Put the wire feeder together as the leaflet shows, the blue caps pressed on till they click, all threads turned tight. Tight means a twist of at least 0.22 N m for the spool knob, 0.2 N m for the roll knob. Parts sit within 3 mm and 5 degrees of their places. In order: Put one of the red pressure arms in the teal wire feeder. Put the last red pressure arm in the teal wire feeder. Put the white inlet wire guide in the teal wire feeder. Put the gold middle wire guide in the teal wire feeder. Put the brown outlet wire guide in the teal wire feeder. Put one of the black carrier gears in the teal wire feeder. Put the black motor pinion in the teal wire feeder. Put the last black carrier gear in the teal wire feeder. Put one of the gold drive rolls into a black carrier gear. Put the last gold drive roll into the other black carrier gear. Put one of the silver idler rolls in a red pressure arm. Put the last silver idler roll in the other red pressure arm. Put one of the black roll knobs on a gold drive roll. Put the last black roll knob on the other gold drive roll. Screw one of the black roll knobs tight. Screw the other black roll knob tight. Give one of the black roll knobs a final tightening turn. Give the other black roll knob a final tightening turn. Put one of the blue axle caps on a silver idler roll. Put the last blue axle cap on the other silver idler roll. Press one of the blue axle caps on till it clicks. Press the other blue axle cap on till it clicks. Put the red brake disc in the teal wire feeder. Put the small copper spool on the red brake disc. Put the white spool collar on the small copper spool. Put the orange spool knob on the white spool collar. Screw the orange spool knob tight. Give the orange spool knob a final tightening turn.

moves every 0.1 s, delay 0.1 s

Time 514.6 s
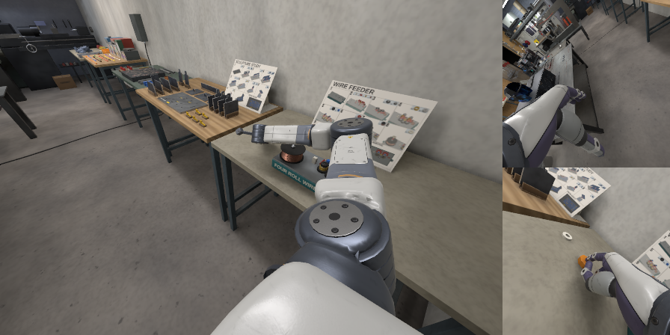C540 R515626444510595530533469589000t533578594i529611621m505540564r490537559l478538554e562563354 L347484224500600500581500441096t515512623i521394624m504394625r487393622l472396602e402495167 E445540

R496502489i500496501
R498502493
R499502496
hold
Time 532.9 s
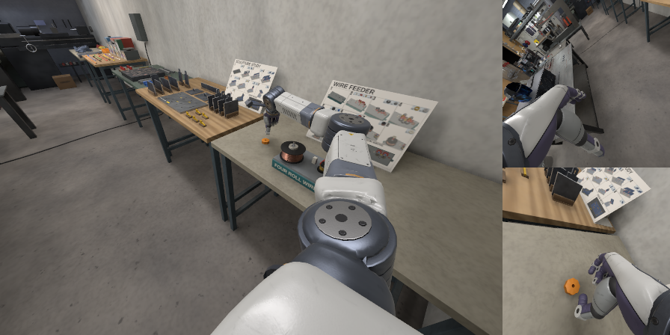C540 R516611453500600499504501600027t516518607i516576607m506544574r490540566l478539560e557561356 L347484224500600500581500441096t515512623i521394624m504394625r487393622l472396602e403495167 E446540

R499507503
R500505502
R500503501
hold
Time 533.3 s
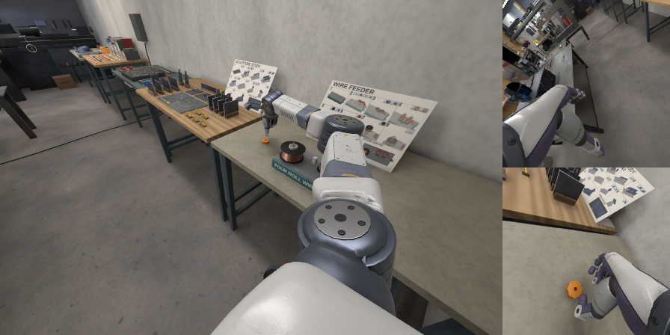C540 R515613455500600500504500600027t516518607i516576607m506544574r490540566l478539560e555563358 L347484224500600500581500441096t515512623i521394624m504394625r487393622l472396602e402495167 E445540

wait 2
Rt500500501i500501502m500500501
Rt501496508i500507510m499501511
Rt502486515i502518516m498512533
Rt502476515i504525513m499541546
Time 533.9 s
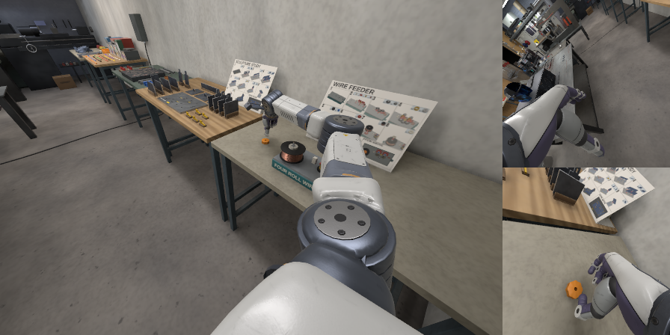C540 R515613455500600500504500600033t517515612i516582615m506544582r490540566l478539560e555563358 L347484224500600500581500441096t515512623i521394624m504394625r487393622l472396602e402495167 E445540

Rt499476508i507519506m501555536
Ri506509501m502549516
Rt497493499i504503500m502527503
Rm500510500
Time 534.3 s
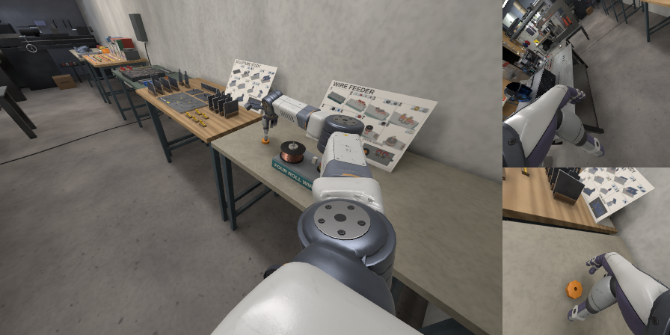C540 R515613455500600500504500600096t516489623i523605624m506601626r490540566l478539560e555563358 L347484224500600500581500441096t515512623i521394624m504394625r487393622l472396602e402495167 E445540

hold
R500502500t500511502i500488501m500489500
R500504499t500516502
R500507498t500515501i500489500m500489500
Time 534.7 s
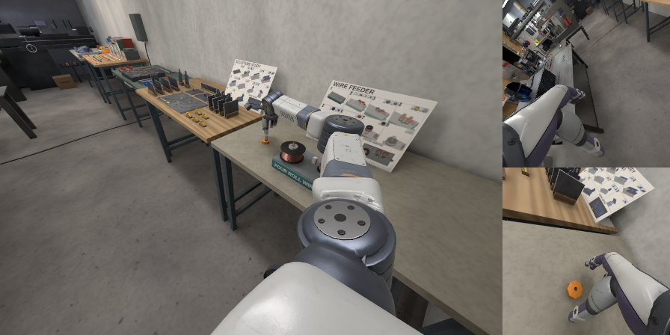C540 R515614455500600500504500600083t515497625i524594626m506597626r490540566l478539560e555563358 L347484224500600500581500441096t515512623i521394624m504394625r487393622l472396602e402495167 E445540

R500507498t500510499i500491499m500489499
R500507499t500509499i500490499m500489499
R499507499500501500500i500496500m500490500
R499508499t500505500i500496500m500495500
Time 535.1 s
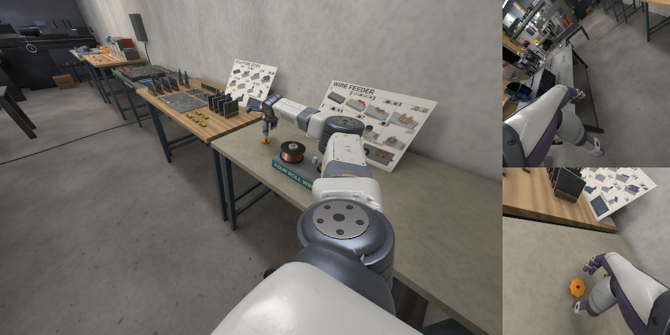C540 R515617454500600500504500600061t515509624i524584625m506586625r490540566l478539560e555563357 L347484224500600500581500441096t515512623i521394624m504394625r487393622l472396602e402495167 E445540

R499508499i500498500m500500501
R500508500t500507500i500495500m500499500r500501499l501501499
R500507500t500502500i500499500m500498500r500501500l501500500
R500507500t500499500m500498500r500500501
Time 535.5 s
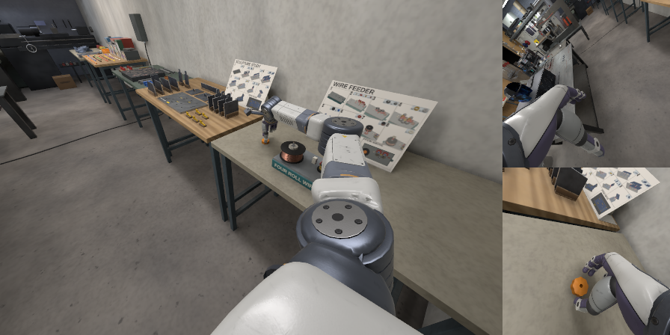C540 R515620454500600500505500600052t515515624i524581625m506583625r490540565l479539559e555564357 L347484224500600500581500441096t515512623i521394624m504394625r487393622l472396602e402495167 E445540

R500508500
R500508500e500499499
R500508500e500499499
R500505500e499498501
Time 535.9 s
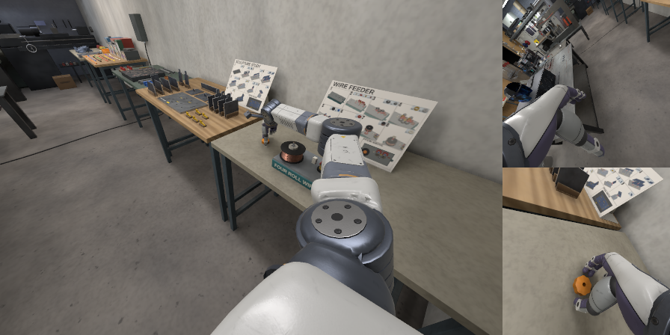C540 R515623454500600500505500600054t515513624i524581625m506581626r490540566l479539560e555565357 L347484224500600500581500441096t515512623i521394624m504394625r487393622l472396602e402495167 E445540

hold
hold
hold
Rt500505500i500495500m500495500
hold
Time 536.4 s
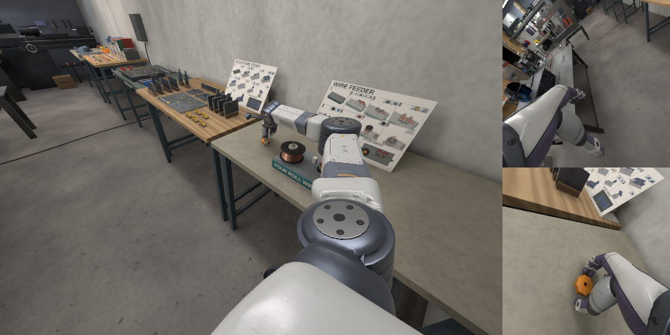C540 R515624454500600500505500600052t515513624i524580625m506580626r490540566l479539560e554564358 L347484224500600500581500441096t515512623i521394624m504394625r487393622l472396602e402495167 E445540

Rt500505500i500495500m500495500
Rt500504500i500495500m500495500
Rt500503500i500495500m500494500
Rt500503500i500495500m500494500
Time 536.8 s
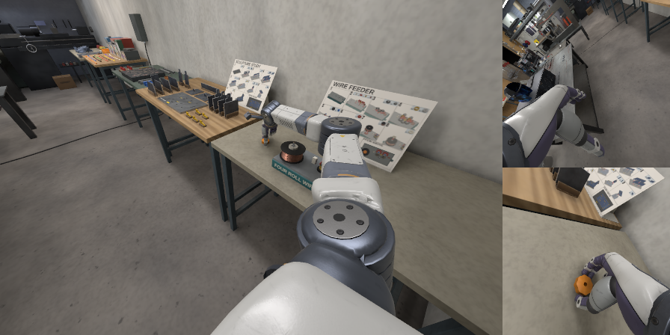C540 R515624454500600500505500600039t515519624i524573625m506573626r490540566l479539560e554564358 L347484224500600500581500441096t515512623i521394624m504394625r487393622l472396602e402495167 E445540

Rt500504500i500495500m500494500
Rt500499500i500495500m500499499
Ri500495500m500500499
Rt500504500i500499500m500497499r500500499
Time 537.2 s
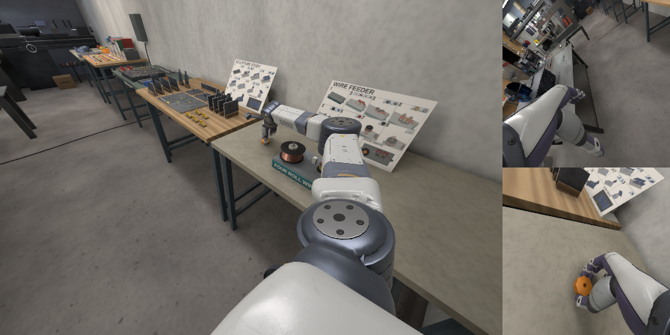C540 R515624454500600500505500600036t515518624i524568626m506570625r490540566l479539560e554564358 L347484224500600500581500441096t515512623i521394624m504394625r487393622l472396602e402495167 E445540

Rt501512498i499498499m500494499r500500498l500501498
Rt501513498m500494499r500500497l500500497
R500498500t501513498i499496499m500494498r500500497
R501489499i500495499m500493498r500500497l501500497
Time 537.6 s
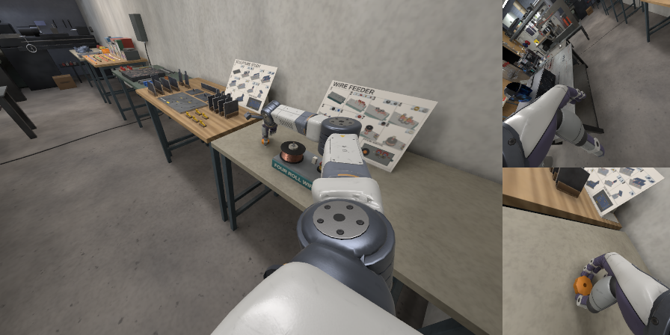C540 R515623454500600500505500600033t515521624i523569625m506569625r490540563l479539557e555564358 L347484224500600500581500441096t515512623i521394624m504394625r487393622l472396602e402495167 E445540

R502476497500499500500r500500497
R506460488500496500500t500513498m500492498r500500497l501501498
R511451478500494500500i499494499r500500497l500500498
R517450465500493501500t500513497l500500498
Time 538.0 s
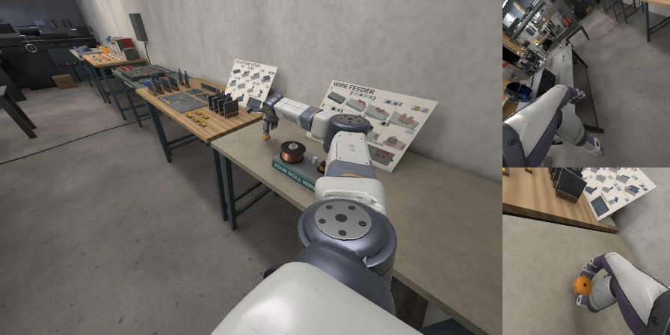C540 R517613451500600500502500600033t515521625i524569625m506569626r490540560l479540555e558562356 L347484224500600500581500441096t515512623i521394624m504394625r487393622l472396602e403495167 E445540

R521454456500492501500t501515497m499491497r500501497l500500498
R524461449500491500500t501517496i499493498m499490496l500501498
R526466445499490500500
R527473443499491500500r499501499l500501499e546487457
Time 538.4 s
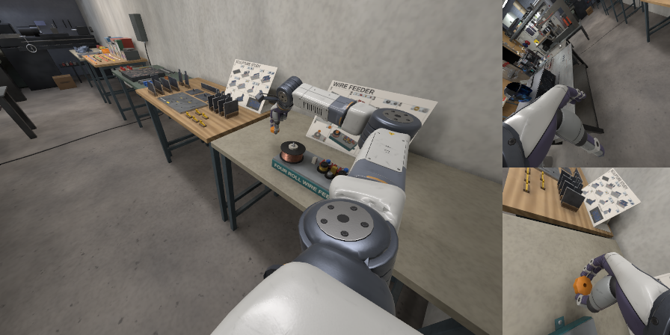C540 R526595431500600501489499599032t515521624i524568625m506569625r491541557l479540552e580552342 L347484224500600500581500441096t515512623i521394624m504394625r487393622l472396602e402495167 E445540

R528478443499492500500m500491497l500501499
R525486447499493500500
R522492454499494500500r500502499
R515499466
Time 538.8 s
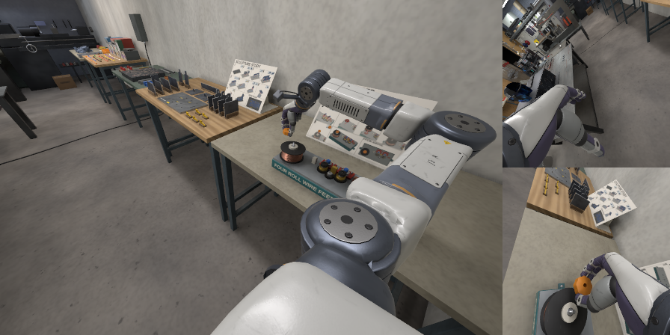C540 R535588411500600501480499598032t515521624i524568625m506569625r490542556l478541551e595549325 L347484224500600500581500441096t515512623i521394624m504394625r487393622l472396602e402495167 E445540

R511503477
R506506488499499500500
R503506494
R501504498
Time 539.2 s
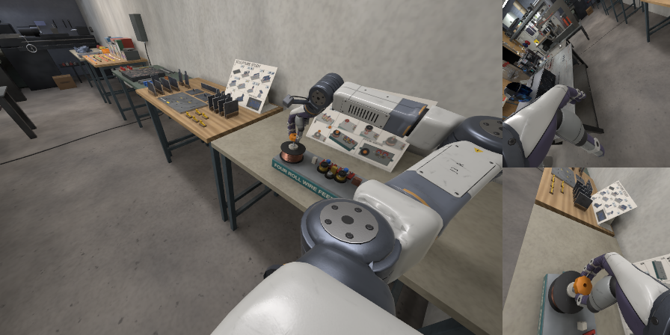C540 R539589404500600500478500598032t515521624i524568625m506569625r490543556l478541551e599548318 L347484224500600500581500441096t515512623i521394624m504394625r487393622l472396602e402495167 E445540

R500502499
hold
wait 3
R499502501499500499500
R498504501499500498500
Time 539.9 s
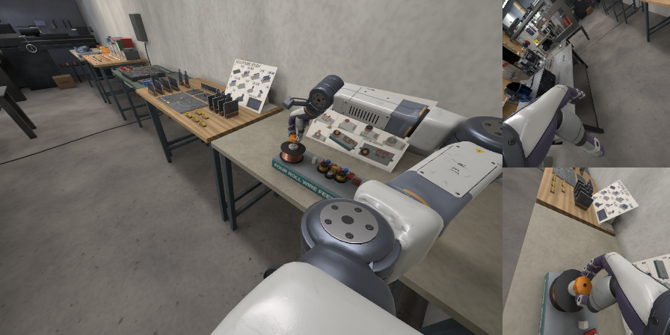C540 R539590404500600500478500598032t515521624i524568625m506569625r490543556l478541551e598548318 L347484224500600500581500441096t515512623i521394624m504394625r487393622l472396602e402495167 E445540

R499505501
R500505500
R500505500
R500505499
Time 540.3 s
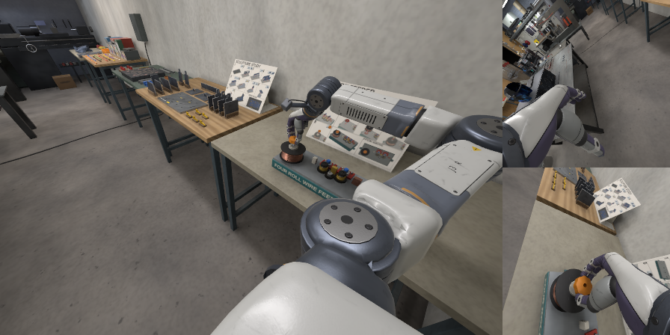C540 R538592404502600499478501598032t515521624i524568625m506569625r490543556l478541551e598547319 L347484224500600500581500441096t515512623i521394624m504394625r487393622l472396602e403495167 E446540

R500507499500500500500
R500506500
R500506500
R500504500
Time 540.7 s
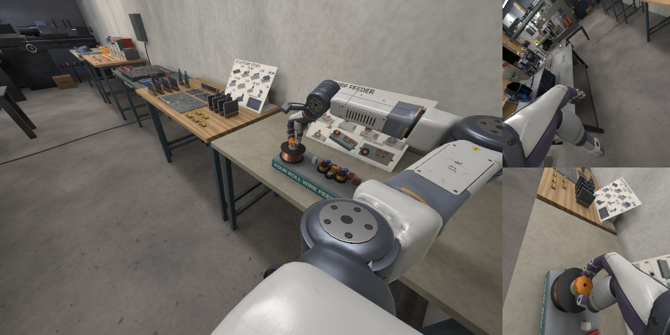C540 R538594404502600499478501598032t515521624i524568625m506569625r490543556l478541551e598547319 L347484224500600500581500441096t515512623i521394624m504394625r487393622l472396602e402495167 E445540

hold
R499501499
Rt500516496
hold
R500500500
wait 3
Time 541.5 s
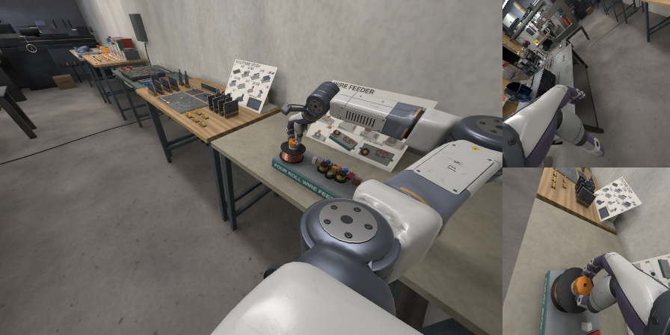C540 R538595405502600499478501598032t515521624i524568625m506569625r490543556l478541551e598547319 L347484224500600500581500441096t515512623i521394624m504394625r487393622l472396602e402495167 E445540

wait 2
R499500499500517500500
R499500499500534500500
R499500499501544499500
R499500499501546499500m500489496e483503527
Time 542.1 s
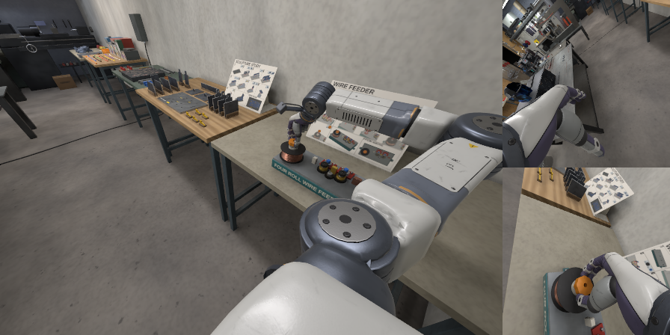C540 R538595404502600499506501600032t513522624i524568625m506570625r490543556l478541551e595546323 L347484224500600500581500441096t515512623i521394624m504394625r487393622l472396602e402495167 E445540

R499500500501546499500
R499500500501546500500
R499500499501546500500
R499500499501543500500t503516497
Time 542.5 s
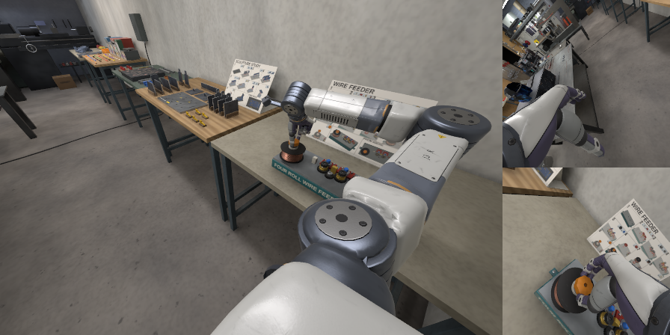C540 R538594405501600500562499579032t513522624i524569625m506570625r490543556l478541551e587549335 L347484224500600500581500441096t515512623i521394624m504394625r487393622l472396602e402495167 E445540

R499500499500529499500
hold
hold
hold
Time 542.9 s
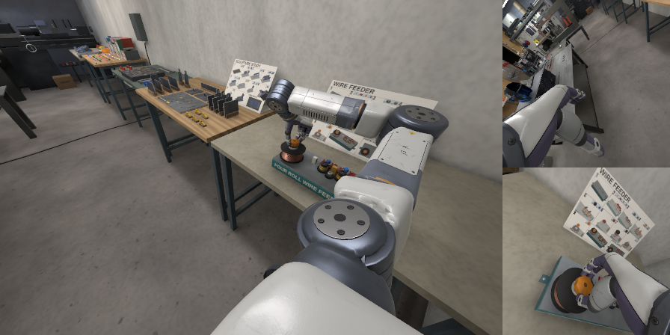C540 R538594404502600500584498554032t514522624i524569625m506570625r490543556l478541551e582551340 L347484224500600500581500441096t515512623i521394624m504394625r487393622l472396602e403495167 E446540

Rt501508498i499496499m500494498
Rt499500500i500499500m500499500
Rt500498500i500502500m500502500
Rt500496500i500504500m500504500
Rt500493500i500508500m500507500r500499502l500499501
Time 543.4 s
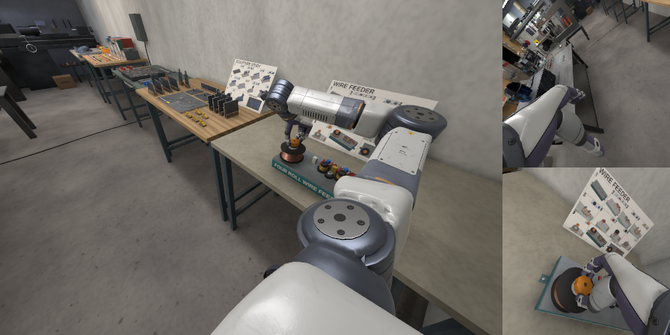C540 R538594404502600499584498554036t514521624i524571625m506572626r490543556l478541551e582551340 L347484224500600500581500441096t515512623i521394624m504394625r487393622l472396602e402495167 E445540

Rt500495500i500508500m500507500r500497503l501497503
Rt501497500i500504500m500504500r500498506l500498505
Rr500499504
R500495500501499499500m500499500l500500502
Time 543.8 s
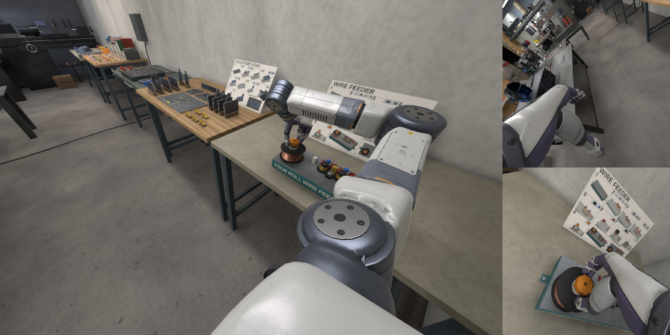C540 R538595404502600499584498554049t515515624i524579625m506579626r490540561l478539555e582551340 L347484224500600500581500441096t515512623i521394624m504394625r487393622l472396602e403495167 E445540

R499486498503497496500r500500502l501500502
R498482492507494491500
R496484484512490486500r500500502l501500502
R496491481513489485500r500500502l500500502
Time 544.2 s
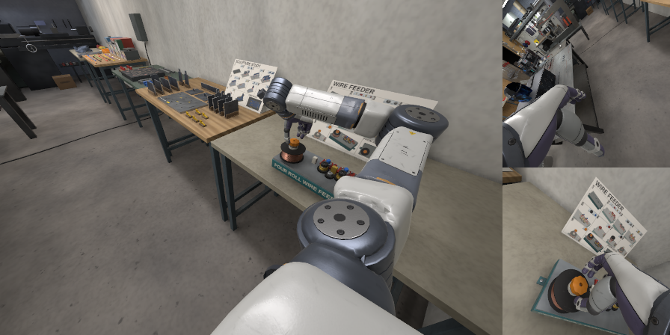C540 R538589402512599509579485560048t515515624i524578625m506578626r490540563l479539557e583550339 L347484224500600500581500441096t515512623i521394624m504394625r487393622l472396602e403495167 E445540

R496498481512490487500r500500502
R497504486508494492500r500500502
R499506491l500500501
R500507496
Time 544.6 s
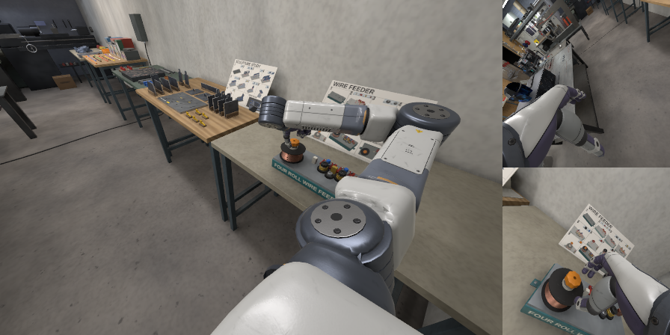C540 R537589397523595522570468564048t515515624i524578625m506578626r490540566l478539559e584548338 L347484224500600500581500441096t515512623i521394624m504394625r487393622l472396602e403495167 E445540

R500505498
R499504499
hold
R500501500
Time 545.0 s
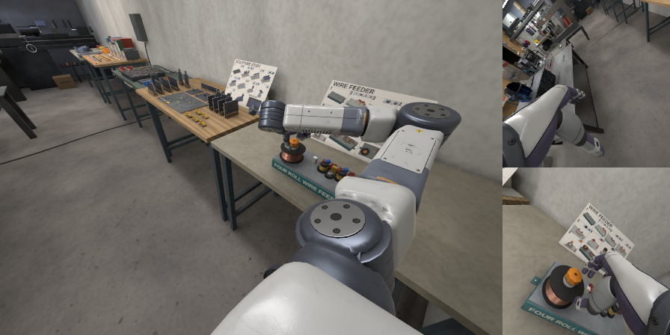C540 R537591396523595522570468564048t515515624i524578625m506578626r490540566l478539560e585548337 L347484224500600500581500441096t515512623i521394624m504394625r487393622l472396602e403495167 E445540

R500500500500500499500
hold
hold
hold
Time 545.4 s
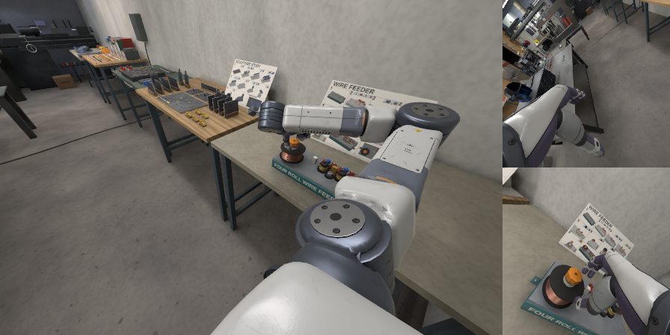C540 R537591396524595522570467564048t515515624i524578625m506578626r490540566l478539560e584548338 L347484224500600500581500441096t515512623i521394624m504394625r487393622l472396602e403495167 E445540

Rt516508501i500511500m500505501r500499501
Rt541527494i501532495m500518502r499500517l501499504
Rt551549478i502550483m500552493r496526548l497508529
Rt536564461i502547476m499558485r493579546l487543544
Rt500565455i501527483m498545480r493597514l479576523
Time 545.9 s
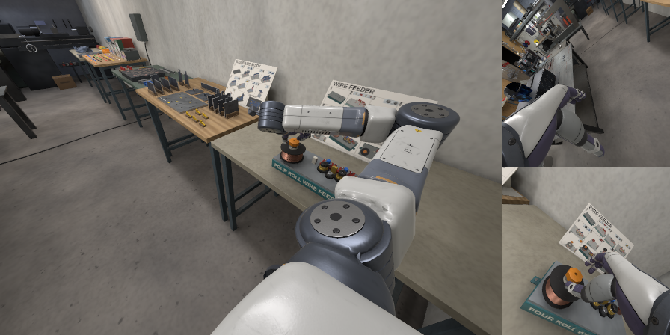C540 R537591396524595522570467564053t565550612i526620616m506616625r488551604l480541580e584548338 L347484224500600500581500441096t515512623i521394624m504394625r487393622l472396602e403495167 E445540

Rt484543470i500512490r496575483l485573495
Rt488516489i500506494m499510491r500524488l494537487
Rt499498503i497493506m500499501r501503497l499512491
Rt498485510i491464524m499464517r501474514l500496504
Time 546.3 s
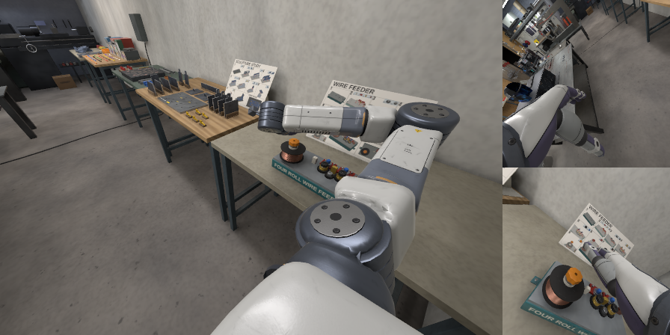C540 R537591396524595522570467564028t559602575i526640600m504649607r483638605l459618591e584548338 L347484224500600500581500441096t515512623i521394624m504394625r487393622l472396602e403495167 E445540

Rt488472513i491430527m500414506r504432510l507461514
Rt475461507i495420514m502408469r506410475l515427496
Rt469458495i499448501m503439453r506433452l516431467
Rr503474455l505463461
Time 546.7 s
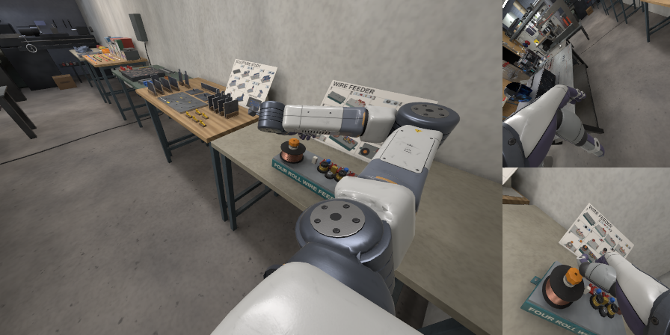C540 R537591396524595522570467564000t541568588i516561628m505552599r488551600l473559597e584548338 L347484224500600500581500441096t515512623i521394624m504394625r487393622l472396602e403495167 E445540

Ri500494498l505492474
Rt493497496m500499494r500500492l504500493
R500501500t496499499i500499500r500500497l501500495
R501507500t497499499
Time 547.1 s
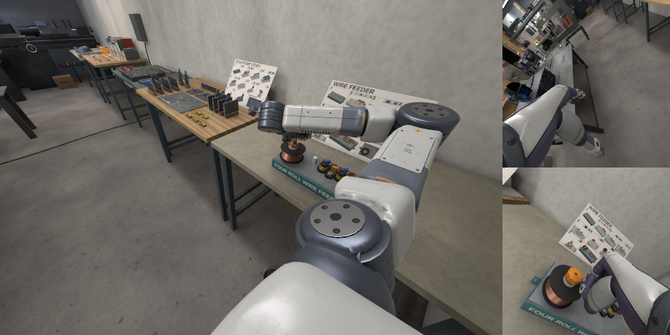C540 R537591396524595522570467564000t524545581i517549625m506543577r490540567l477538563e584548338 L347484224500600500581500441096t515512623i521394624m504394625r487393622l472396602e403495167 E445540

R500512501
R495511507i500499500
R489507514
R487503519
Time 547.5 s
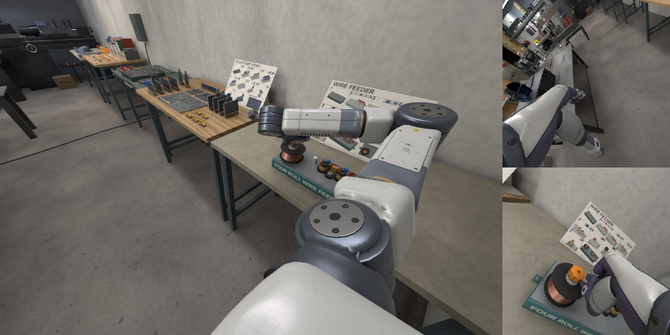C540 R536594397524595522570467564000t521544580i517547624m506543575r490540566l478538560e582549340 L347484224500600500581500441096t515512623i521394624m504394625r487393622l472396602e402495167 E445540

R490502522
R498502523
R507501521i499505502
R515500516i499506502
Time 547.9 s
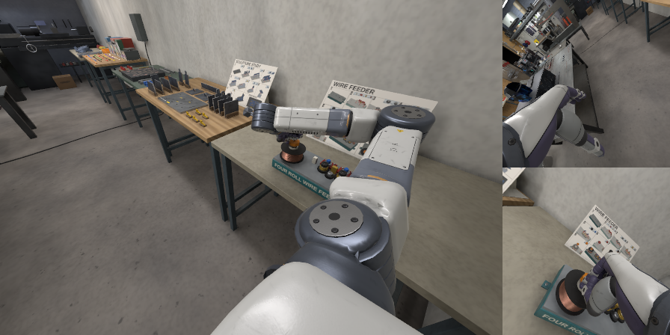C540 R533595405524595522570468564000t521544580i518543623m506543575r490540566l478538560e579551343 L347484224500600500581500441096t515512623i521394624m504394625r487393622l472396602e403495167 E446540

R520499510i499507503
R523499501500500500500e514494487
R524500493i499506502
R520499484
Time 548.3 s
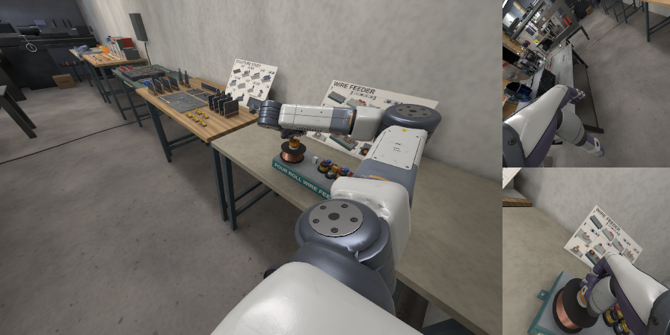C540 R540595408524595522570468564000t521544580i517551625m506543575r490540566l478538560e583549339 L347484224500600500581500441096t515512623i521394624m504394625r487393622l472396602e403495167 E446540

R512499479i499502500
R502500478i499500500
R494501480i500498499
R486500485
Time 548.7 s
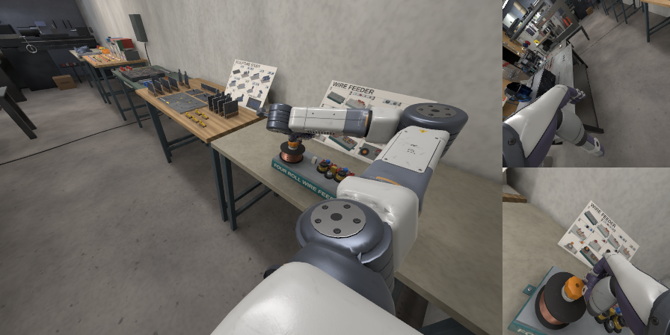C540 R544595403524595522570467564000t521544580i516553626m506543575r490540566l478538560e586547335 L347484224500600500581500441096t515512623i521394624m504394625r487393622l472396602e402495167 E445540

R481500490i501494498
R477499498
R475500506i501491498
R477500517i501493498
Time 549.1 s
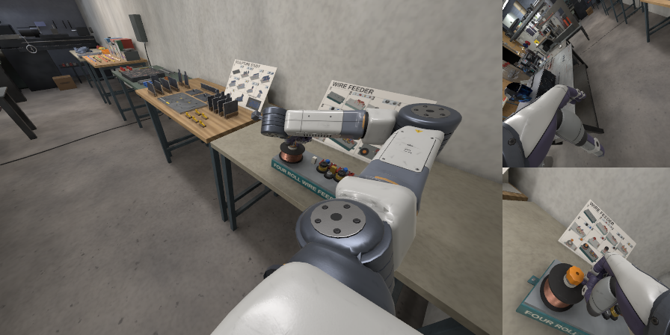C540 R538595398525595521570468564000t521544580i517550625m506543574r490540566l478538560e582549340 L347484224500600500581500441096t515512623i521394624m504394625r487393622l472396602e402495168 E445540

R483501525
R496501525
R507500520
R515499514i499503501
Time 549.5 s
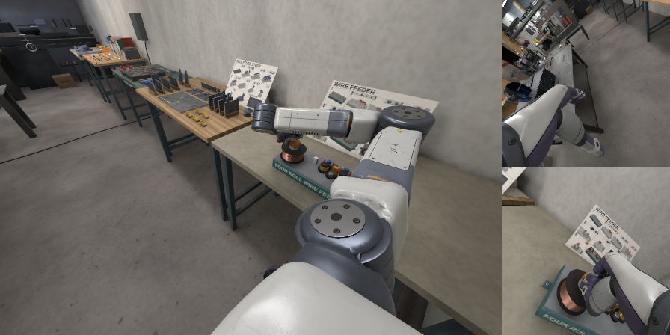C540 R533595404524595521570468564000t521544580i518545623m506543574r490540566l478538560e580552342 L347485224500600500581500441096t515512623i521394624m504394625r487393622l472396602e403495166 E446540

R519499509
R523499502i498508503
R525499493i498509503
R522500483i499507502
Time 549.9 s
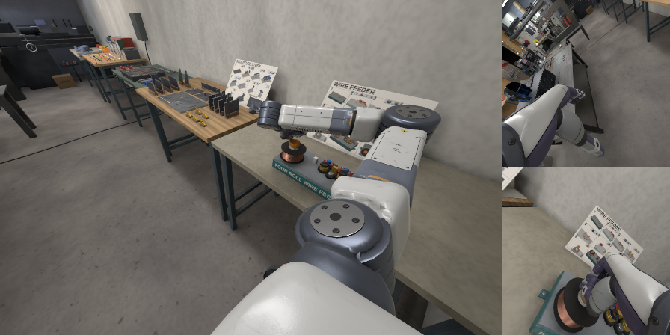C540 R538595409523595522569468564000t521544580i518544623m506543574r490540566l478538560e582550340 L347485224500600500581500441096t515512623i521394624m504394625r487393622l472396602e403495166 E446540

R514499478
R502499478
R493500480
R485501485i500497499
